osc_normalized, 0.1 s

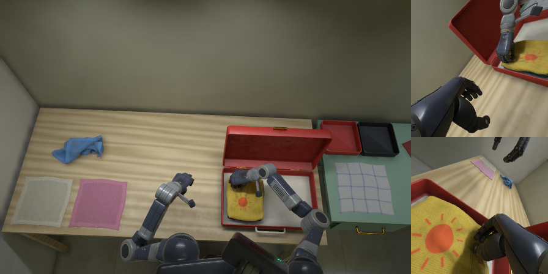R 509 22 831, 0 0 -100, -6 100 0, 6, tips 15 36 124, 21 56 125, 4 58 125, -13 58 122, -27 61 110. L 397 264 983, 0 0 -100, -94 34 0, 49, tips 15 -15 124, 21 -79 126, 4 -80 125, -12 -80 122, -27 -82 109. Base. Camera -80 128 2450, 46 6 -89, 17 -98 3

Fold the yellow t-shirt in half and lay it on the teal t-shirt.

[-0.005, 0.028, 0.000, 0.000, 0.000, 0.000, 0.81, 0.000, 0.000, 0.000, 0.000, 0.000, 0.000, 0.000, 0.000, 0.000, 0.000, 0.000, 0.000, 0.000, 0.000, 0.000, 0.000, 0.000, 0.000, 0.000, 0.000, 0.000, -0.04, 0.000, 0.000, 0.000, 0.000, 0.000, 0.000, 0.000, 0.000, 0.000, 0.000, 0.000, 0.000, 0.000, 0.000, 0.000, 0.000, 0.000, 0.000]
